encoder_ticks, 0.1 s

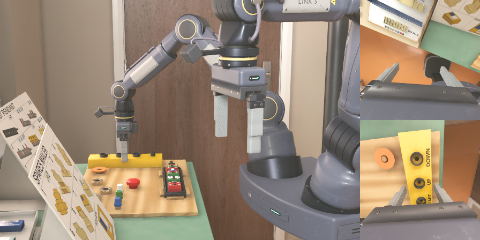R joints 29 33 -18 84 -7 51 -21, 408 -539 50, 0 0 -100, -32 -95 0, 74. L joints 6 14 -2 74 -19 90 -9, 449 368 318, 0 0 -100, 0 -100 0, 110. Torso joints 486. Base. Camera 841 1131 523, -35 -92 -20, -93 36 0
2384,2424,1848,3000,1973,2624,1808,74,2117,2203,2022,2886,1829,3070,1949,110,486,0,0,2048

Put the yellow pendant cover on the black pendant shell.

2388,2433,1849,3002,1974,2612,1806,74,2117,2203,2022,2886,1829,3070,1950,110,486,0,0,2048
